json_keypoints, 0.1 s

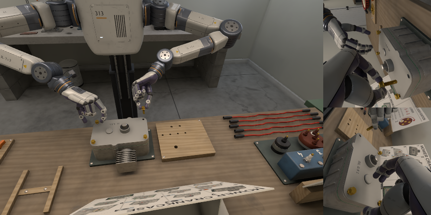R 483 -87 150, 35 11 -93, 22 95 20, 57, tips 15 10 124, 24 83 125, 7 83 126, -10 40 66, -22 39 60. L 452 103 171, 80 -3 -60, 4 100 0, 3, tips 15 -32 124, 16 -57 126, 6 -44 67, -10 -42 60, -21 -40 54. Base. Camera 991 80 604, -76 14 -63, 16 99 3
{"right": {"points": [441.4, -100.0, 261.7, 474.4, -123.3, 142.3, 491.7, -49.7, 157.7], "thumb": [15.2, 10.5, 124.0], "index": [23.9, 82.7, 125.4], "middle": [6.6, 82.5, 125.6], "ring": [-10.2, 40.1, 65.9], "little": [-21.6, 39.2, 60.0]}, "left": {"points": [355.5, 107.1, 242.6, 452.0, 114.8, 170.7, 451.0, 91.6, 170.7], "thumb": [15.4, -32.3, 124.4], "index": [16.3, -56.7, 125.9], "middle": [6.3, -44.3, 66.9], "ring": [-10.0, -41.7, 60.1], "little": [-21.2, -40.2, 54.0]}, "base": [0.0, 0.0, 0.000]}

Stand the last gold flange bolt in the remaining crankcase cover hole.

{"right": {"points": [441.2, -100.3, 261.4, 474.2, -123.7, 142.0, 491.6, -49.9, 157.3], "thumb": [15.3, 10.3, 123.9], "index": [24.0, 82.8, 125.5], "middle": [6.6, 83.1, 124.8], "ring": [-10.3, 40.8, 65.0], "little": [-21.6, 39.5, 59.3]}, "left": {"points": [353.5, 110.7, 214.4, 454.3, 112.6, 148.6, 452.6, 92.6, 148.5], "thumb": [15.9, -37.5, 123.2], "index": [17.0, -51.4, 124.5], "middle": [6.3, -44.3, 66.3], "ring": [-10.2, -41.9, 60.3], "little": [-20.7, -40.2, 53.9]}, "base": [0.0, 0.1, 0.000]}
